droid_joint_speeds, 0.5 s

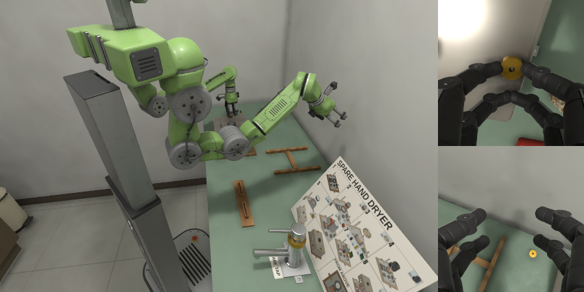R joints 20 -15 83 58 36 -98 114, 625 -368 318, 68 -14 -71, -21 -98 0, 54, tips 18 -35 147, 18 35 146, -18 35 146, -18 -35 147. L joints 3 18 59 21 41 -120 -75, 613 225 128, 0 -1 -100, 39 92 0, 18, tips 19 17 145, 18 -16 146, -18 -4 143, -18 5 143. Torso joints 774. Base. Camera -230 -743 807, 49 65 -58, 76 -64 -8

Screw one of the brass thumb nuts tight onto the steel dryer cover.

[0.00, 0.00, 0.00, 0.00, 0.00, 0.00, 0.00, 0.57, 0.000, 0.000, 0.000, 0.000, 0.000, 0.000, 0.000, 0.000, 0.000, 0.000, 0.000, 0.000, -0.01, -0.01, -0.02, 0.05, 0.01, -0.03, -0.27, 0.98, 0.000, 0.000, 0.000, 0.002, 0.001, 0.000, 0.000, 0.000, 0.000, 0.000, 0.000, 0.000, 0.000, 0.000, 0.000, 0.000]
